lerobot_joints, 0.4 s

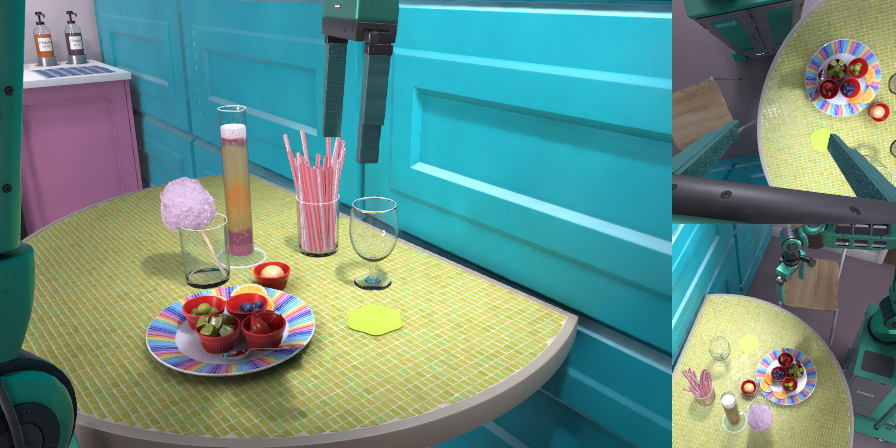R joints -23 5 -14 98 -16 81 44, 707 56 374, -8 1 -100, 32 95 -1, 128. Camera 274 -518 549, 54 75 -37, 81 -59 0
{"j1.pos": -23.4, "j2.pos": 4.5, "j3.pos": -13.5, "j4.pos": 97.8, "j5.pos": -16.0, "j6.pos": 80.9, "j7.pos": 44.3, "grip.pos": 100}

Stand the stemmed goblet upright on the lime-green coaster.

{"j1.pos": -9.8, "j2.pos": 19.0, "j3.pos": 4.9, "j4.pos": 86.8, "j5.pos": -24.9, "j6.pos": 77.7, "j7.pos": 76.8, "grip.pos": 100}
